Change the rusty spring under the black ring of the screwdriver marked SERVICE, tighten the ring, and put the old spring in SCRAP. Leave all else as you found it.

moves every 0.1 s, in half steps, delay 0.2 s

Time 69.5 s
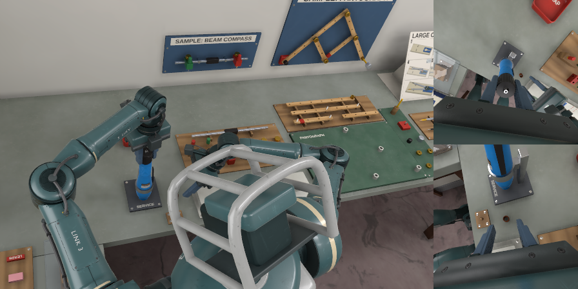C548 R520762435451586488476500597045e622713434 L491726430499600499588501548033e449678368

L502500499498612501500
L502500499498612501500
L502500499498612501500
L503500501498614501500
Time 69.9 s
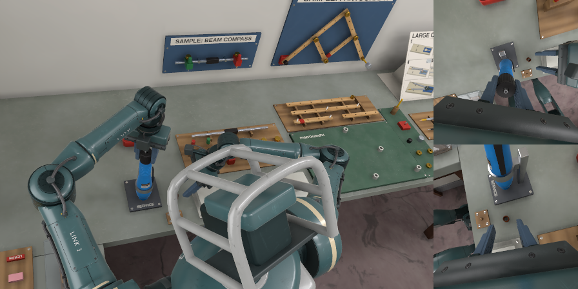C548 R520762435451586488476500597045e622713434 L491726430499600499595501468033e449681369

L504500500500614500500
L504500500499612498500
L504500499497612499500
L504500499497614499500
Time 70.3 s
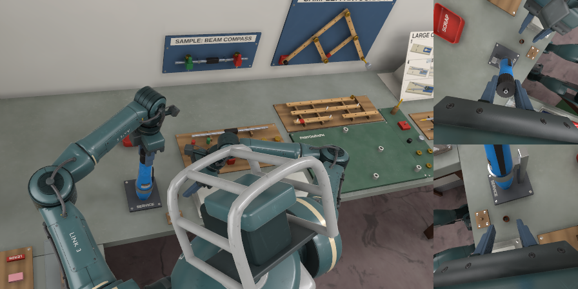C548 R520762435451586488476500597045e622713434 L490726430499600499540500408033e449683369

L504500499497614499500
L504500499497612499500
L504500499498612501500
L503500497498612501500
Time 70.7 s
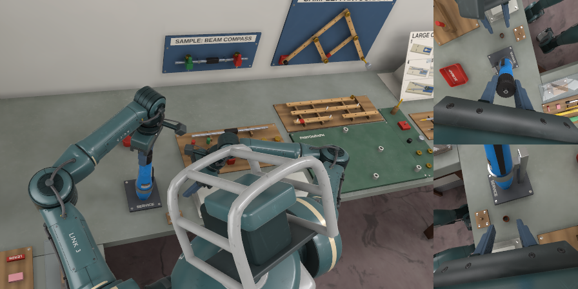C548 R520762435451586488476500597045e622713434 L490726431499600499459499409033e449684370

L503500497498612501500
L503500497498608501500
L503500497498600501500
L503500497498574501500
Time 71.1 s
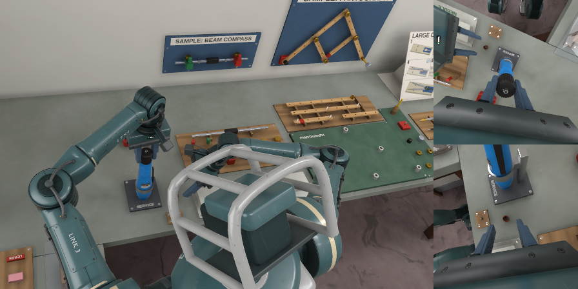C548 R520762435451586488476500597045e622713434 L491726431499600500405499468033e448686370

L503500497498534501500
hold
hold
L501500497498500501514
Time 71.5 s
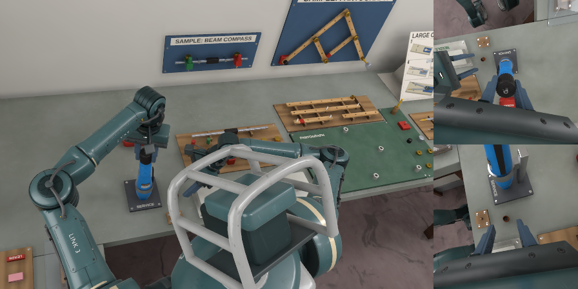C548 R520762435451586488476500597045e622713434 L491726431499600499401499510033e449686370

hold
L501500497
hold
L500500500500494500500
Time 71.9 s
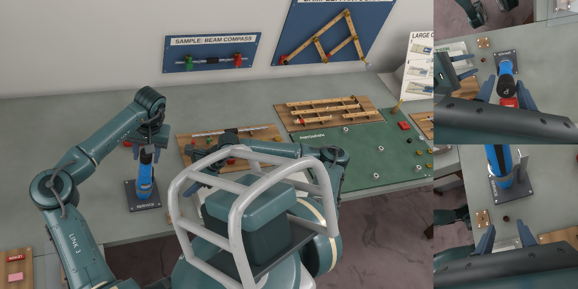C548 R520762435451586488476500597045e622713434 L491726430499600499401499510047e449687370

L500500500500464500500
L500500500501428502500
L500500500501404502500
L500500500500394500500
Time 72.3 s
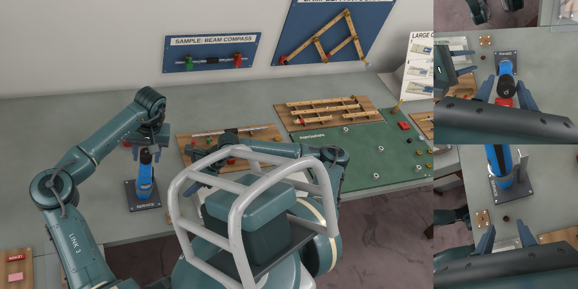C548 R520762435451586488476500597045e622713434 L491726430499600499400499492047e449686370

L500500500500390500500
L500500500500388500500
L500500500502388499500
L500500500503388501500
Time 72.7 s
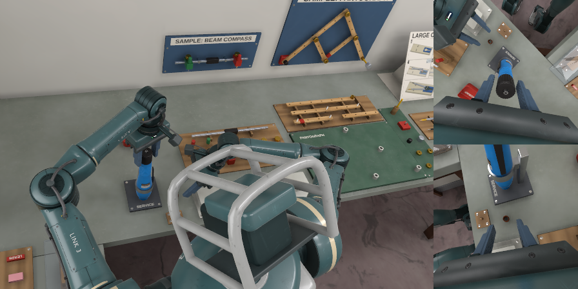C548 R520762435451586488476500597045e622713434 L491726430499600498435498424047e449685370

L500500500501388502500e501486497
L500500500500388500500
L500500500500388500500
L500500500502388499500
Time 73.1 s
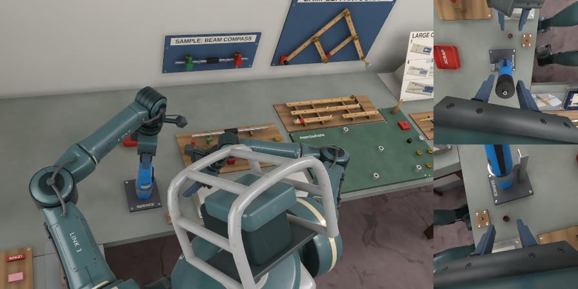C548 R520762435451586488476500597045e622713434 L491726430498600499513499401047e449684370

L500500500502388499500
L500500500500388500500
L500500500500388500500
L500500500500388500500
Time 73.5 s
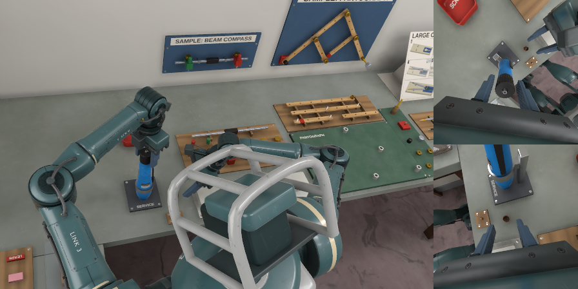C548 R520762435451586488476500597045e622713434 L491726430499600499582500443047e449682369

L500500500500388500500
L500500500501388502500
L500500500501388502500
L500500500500388500500
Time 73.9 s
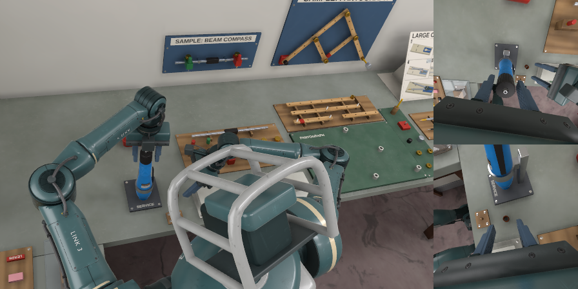C548 R520762435451586488476500597045e622713434 L491726430499600499598501522047e449680369

L500500500500388500500
L500498500500388500500
L500500500500390500500e505478496
L500500500500390500500
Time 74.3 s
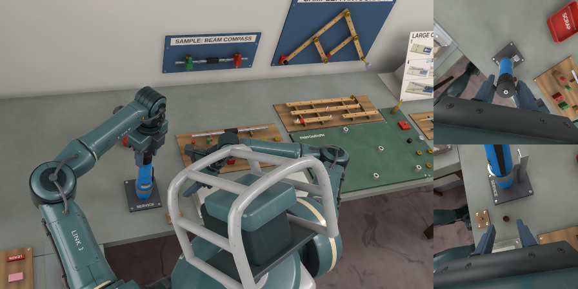C548 R520762435451586488476500597045e622713434 L491726430499600499549502587047e449678368

L500500500501396502500
L500500500501412502500
L502500499500448500500
L500500500500480500500
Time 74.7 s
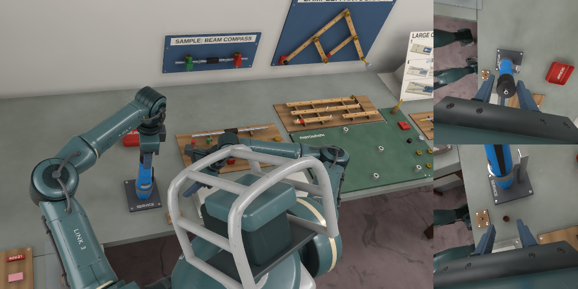C548 R520762435451586488476500597045e622713434 L491726430498600499474501597047e450674368

hold
L500500500500500500460
L500500500500502500460
L500500500500502500460
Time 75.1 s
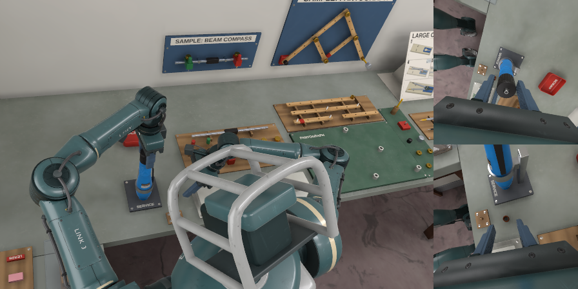C548 R520762435451586488476500597045e622713434 L491726430498600499459501591047e451673368

hold
hold
L500500500500500500460
L500500500500500500464
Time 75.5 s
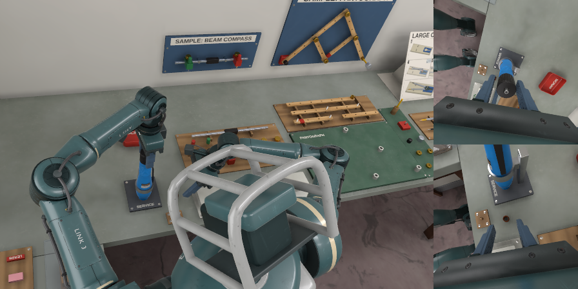C548 R520762435451586488476500597045e622713434 L491726430499600499460501591040e451673368

hold
L501500497500506500500
L501500497500536500500
L501500497499572498500
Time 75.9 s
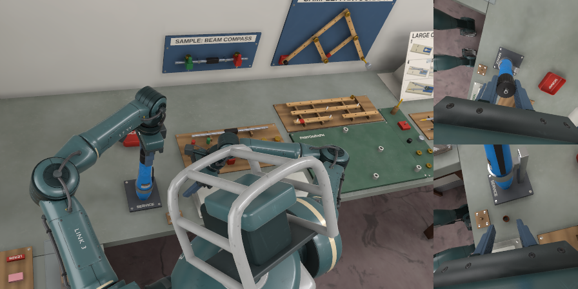C548 R520762435451586488476500597045e622713435 L491726431498600499460500592033e451673368

L501500497499596498500
L501500497499608498500
L501500497497612499500
L501500497497614499500
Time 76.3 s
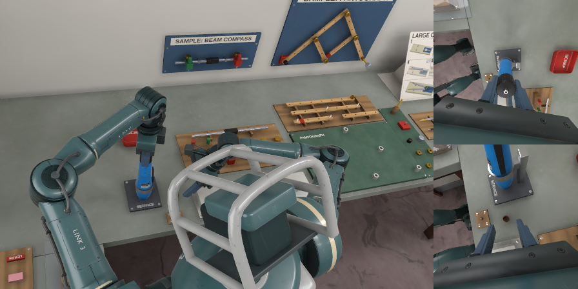C548 R520762435451586488476500597045e622713434 L491726431499600499513501599033e450675368

L502500499497612499500
L502500499498612501500
L502500499498612501500
L502500499498612501500
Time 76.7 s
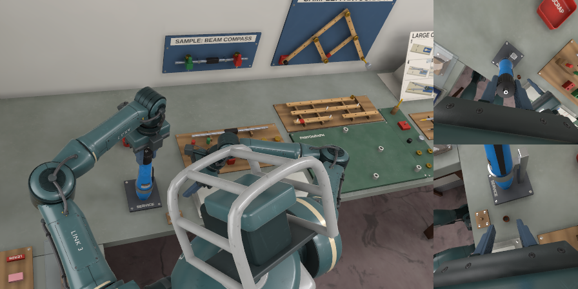C548 R520762435451586488476500597045e622713434 L491726430499600500582501557033e449678368

L502500499498612501500
L502500499498612501500
L502500499498612501500
L502500499498610501500
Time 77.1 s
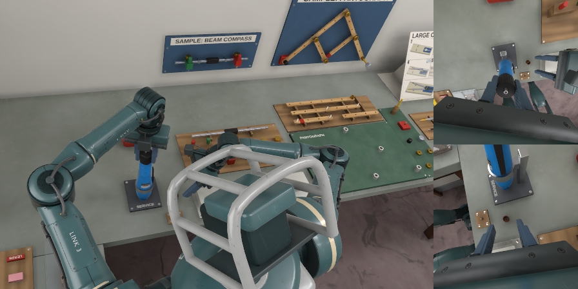C548 R520762435451586488476500597045e622713434 L491726430499600500598500478033e448681369

L502500499499598503500
L502500499499584503500
L502500499499570503500
L504500499499558503500
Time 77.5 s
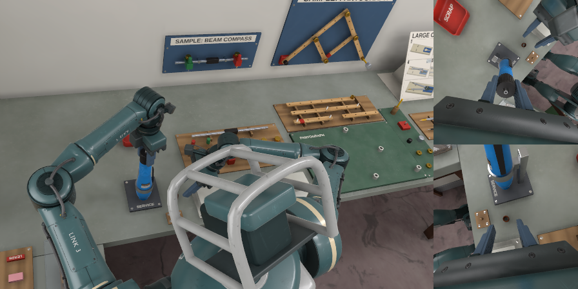C548 R520762435451586488476500597045e622713434 L491726430500600499556500417033e448683369

L504500499499546503500
L504500499500540500500
L504500499500526500500
hold
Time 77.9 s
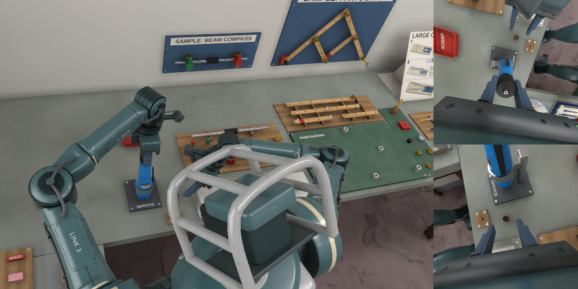C548 R520762435451586488476500597045e622713435 L491726431498600499522499402034e449683369

hold
L502500499500502500516
hold
hold
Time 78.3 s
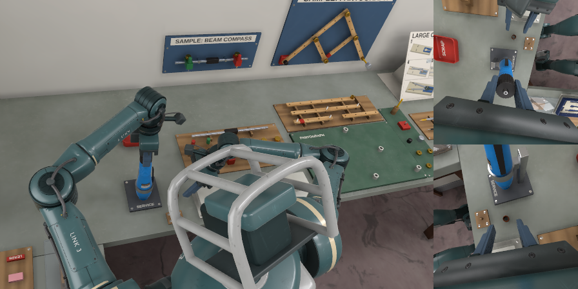C548 R520762435451586488476500597045e622713434 L491726431499600499515499401033e449683370

L500500500500502500500
R498502501500500500492 L500498500500502500510
R493512498 L500486500
R486526497 L500470500
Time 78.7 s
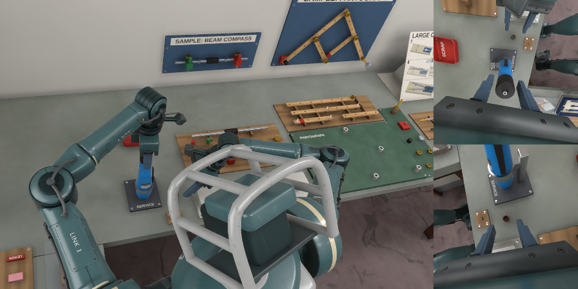C548 R520762435451586488476500597045e622713434 L491726430499600499514499401054e449684370

R480536497 L498446501
R477540496 L496428501502500499530
R481536495 L483428505512500502500
R485528495500500500462 L466442507521500505500
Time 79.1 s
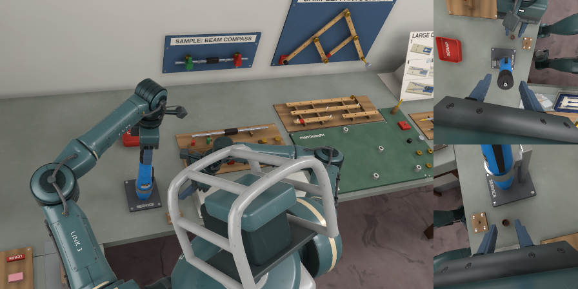C548 R517768435451586488476500597037e619716435 L491718430499600499514499401064e450680369

R490516497 L450460509530500505500
L442474510536500505500
L440482511537500507500
L440484511537500507500
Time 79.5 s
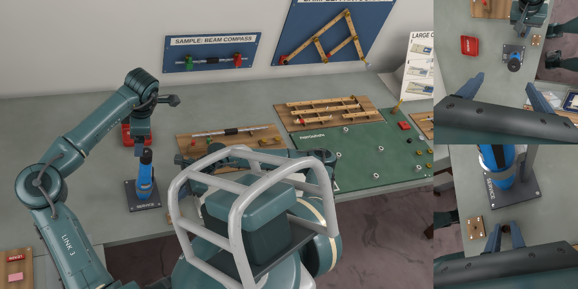C548 R514773434451586488475500597016e615719436 L483707432496599517513517402090e445674364

L440484511537500507500
L444484509535500508500
L457486506527500504500
L474490504519500503500
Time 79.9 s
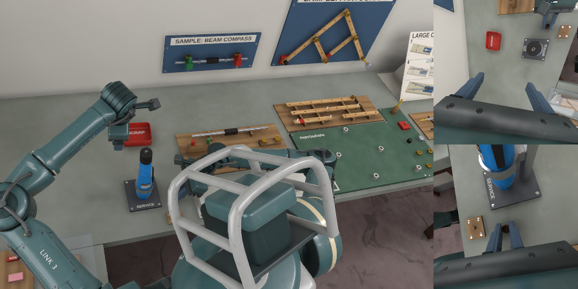C548 R514773434451586488476500597015e615719436 L470703435491590543512544411090e433676353

L486496501
hold
hold
hold
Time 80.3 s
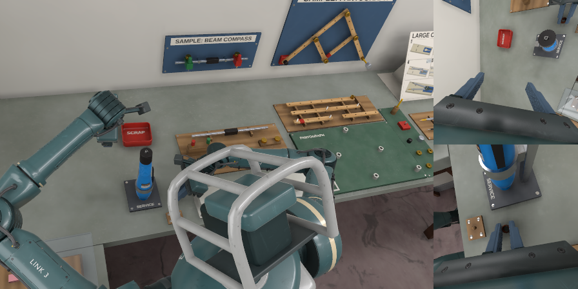C548 R514773434451586488476500597015e615719436 L464701435489584554511555417090e428677347

R500488500
R500472500
R498452505500502500500
R492440512499506498500
R481444529500516496500
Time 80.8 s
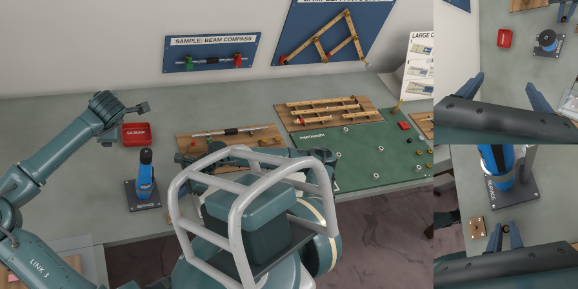C548 R514771434451586488476500597015e615718436 L464702435489584553511554417090e428677347

R469458547500524496500
R461472560503530497500
R457482566503536497500
R456486567504538499500
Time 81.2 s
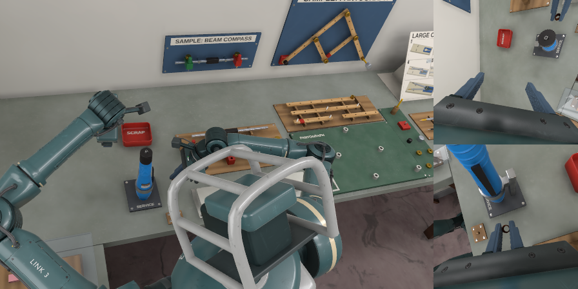C548 R510759440452587493486500599015e611714438 L464701435489584553511554417090e428677347

R456490569504536499500
R456492569503536501500e448490510
R456496569503538501500
R456498569503538503500
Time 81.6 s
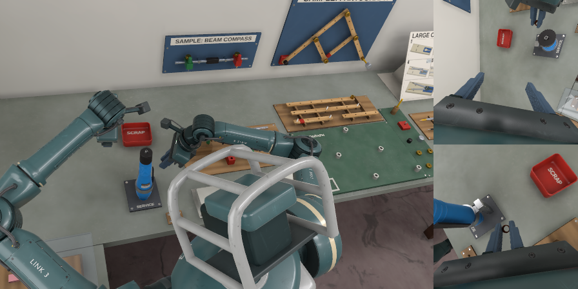C548 R501756454454588507513498599015e600713441 L464701435489584553511554417090e428677347

R456500569504536505500
R456502569505536507500
R456504567506536509500
R456506567506536509500
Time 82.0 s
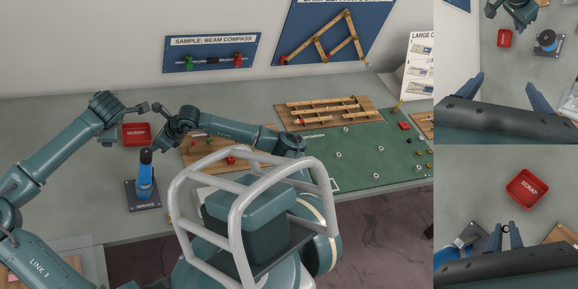C548 R492755469456587521539497592015e589712442 L464701435489584553511554417090e428677347

R456508567506534509500
R459512564506532510500
R463512558506530510500
R474510543503522507500
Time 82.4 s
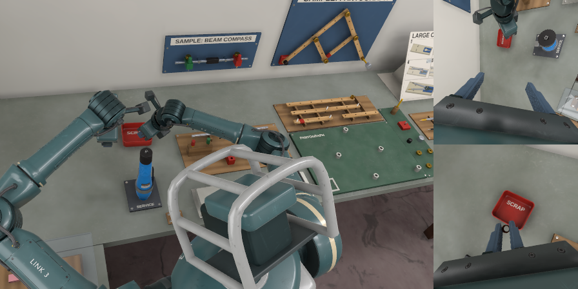C548 R482756484459584535562498578015e576713441 L464701435489584553511554417090e428677347

R482506526502514506500
R493502514
hold
hold
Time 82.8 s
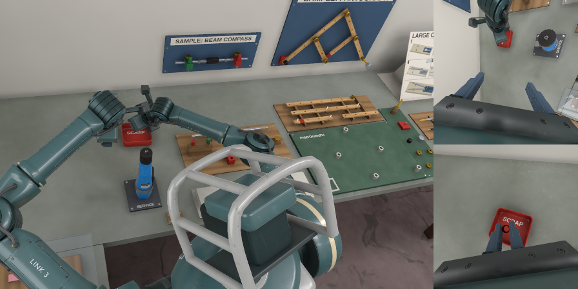C548 R476758494460580545575500567015e566714439 L464702435489584553511554417090e428677347

hold
R500514506500502500500
R502528510
R501544508
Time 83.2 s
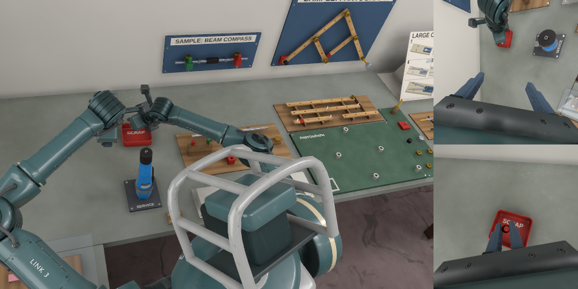C548 R476758494460580545575500566015e566714438 L464701435489584553511554417090e428677347

R500550504
R501548502
R501536502
R500520500
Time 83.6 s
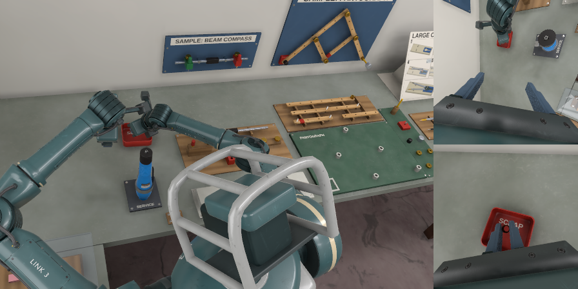C548 R476768496461580545576500566015e564717437 L464702435489584553511554417090e428677347

hold
hold
R500500500500500500511
hold
hold
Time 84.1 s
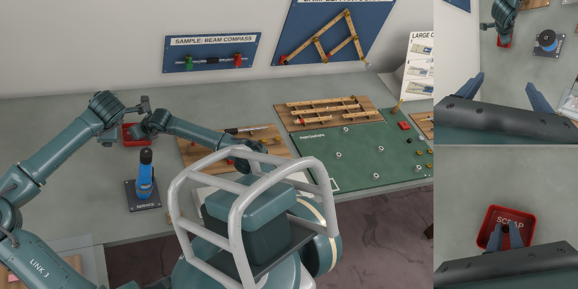C548 R476771496461580546575500566015e564719436 L464701435489584553511554417090e428677347

hold
R500494500
R500482500
R500460500
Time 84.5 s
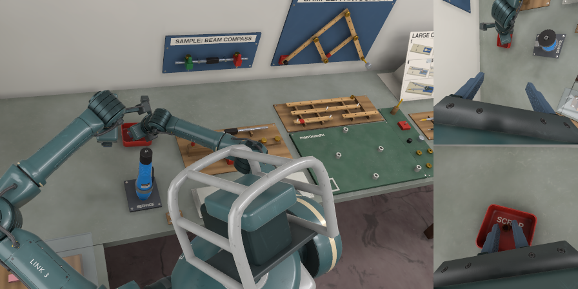C548 R476771496461580546575500566026e564719436 L464702435489584553511554417090e428677347

R502438499
R509422490500500500533
R521418477
R535418463
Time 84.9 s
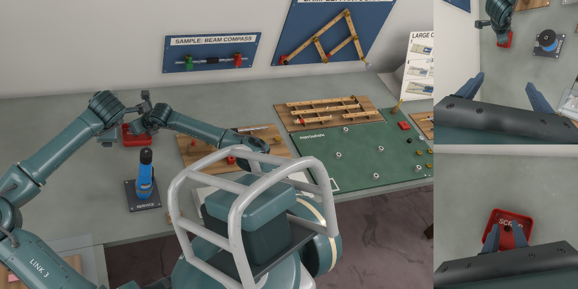C548 R476763496461580546576500566026e565716438 L464702435489584553511554417090e428677347

R544422453
R547428449
R545436450
R536448460
